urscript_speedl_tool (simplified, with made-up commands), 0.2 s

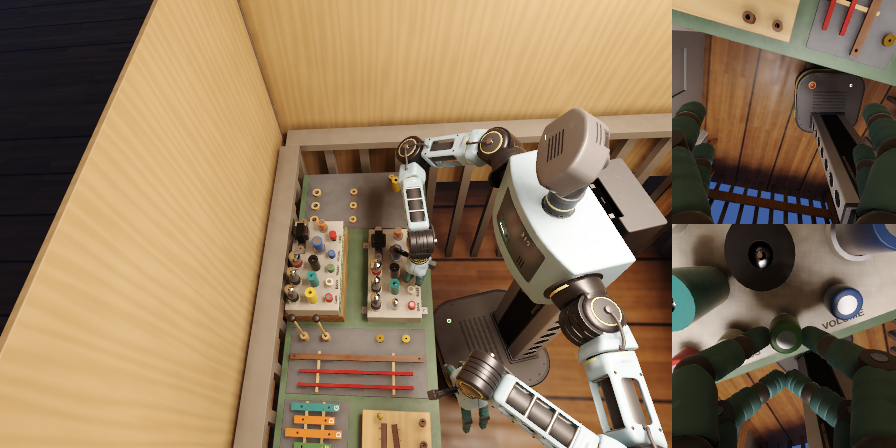R 105 1268 560, 0 100 0, 43 0 90, 19, tips 19 -16 131, 19 19 131, -19 7 127, -19 -5 127. L 165 1057 166, 0 100 0, -19 0 98, 112, tips 19 66 131, 19 -66 131, -19 -66 131, -19 66 131. Base. Camera 2176, -10 85 51, 99 12 0

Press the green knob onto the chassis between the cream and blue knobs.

right: speedl(in_tool([0.001, 0.000, 0.004, 0.00, 0.00, 0.00]), a=5)
right: rq_move(244)
right: set_thumb([0.000, 0.000, 0.000])
right: set_index([0.000, 0.000, 0.000])
right: set_middle([0.000, 0.000, 0.000])
right: set_ring([0.000, 0.000, 0.000])
left: speedl(in_tool([0.000, 0.000, 0.000, 0.00, 0.00, 0.00]), a=5)
left: rq_move(0)
left: set_thumb([0.000, 0.000, 0.000])
left: set_index([0.000, 0.000, 0.000])
left: set_middle([0.000, 0.000, 0.000])
left: set_ring([0.000, 0.000, 0.000])
set_base([0.000, 0.000, 0.00])
